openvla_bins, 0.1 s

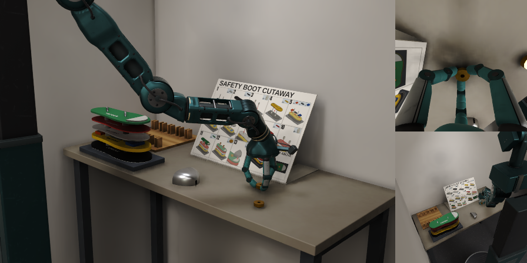R 194 160 1602, 0 96 27, -78 17 -60, 23, tips 0 -17 152, 18 11 152, -17 10 152. Base. Camera 662, 0 -96 -27

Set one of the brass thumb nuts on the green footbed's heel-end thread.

127 120 127 128 127 128 14 128 128 128 128 128 128 128 128 128 128 128 128
